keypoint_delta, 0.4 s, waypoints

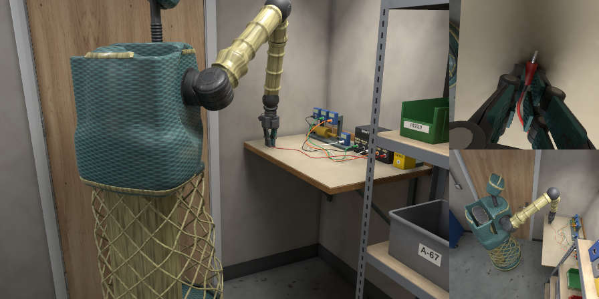R 230 546 2011, 0 100 -1, 94 0 35, 10. Base. Camera 564, 0 28 96, 100 2 0

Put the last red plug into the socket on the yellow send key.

R524441474510499506492499496
